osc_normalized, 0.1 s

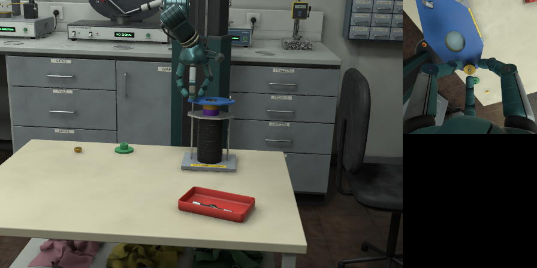R 458 275 232, 0 0 -100, 82 -57 0, 37, tips 0 -26 152, 23 13 153, -23 13 152. Base. Camera 1868 1031 602, -85 -44 -30, -46 89 3

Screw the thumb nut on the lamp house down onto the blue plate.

[0.000, 0.000, 0.000, 0.000, 0.000, 0.000, 0.56, 0.000, 0.023, 0.000, -0.019, -0.011, 0.000, 0.013, -0.004, 0.000, 0.000, 0.000, 0.000]
